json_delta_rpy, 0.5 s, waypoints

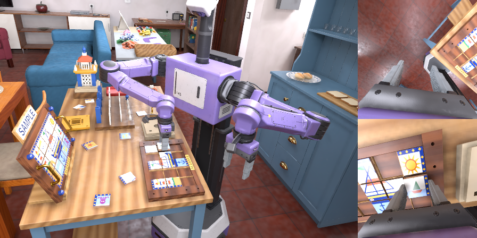R 276 -2 44, 0 -1 -100, -54 -84 0, 55. L 339 420 192, 0 0 -100, -4 -100 0, 67. Base. Camera 979 725 733, -65 -59 -48, -70 71 6

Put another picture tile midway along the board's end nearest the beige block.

{"right": {"position": {"x": -0.1, "y": 0.4, "z": -9.9}, "rotation": {"roll": 0.1, "pitch": 0.0, "yaw": 0.0}, "grip": 0.48}, "base": {"forward": -0.1, "left": 0.0, "turn_left": 0.0}}
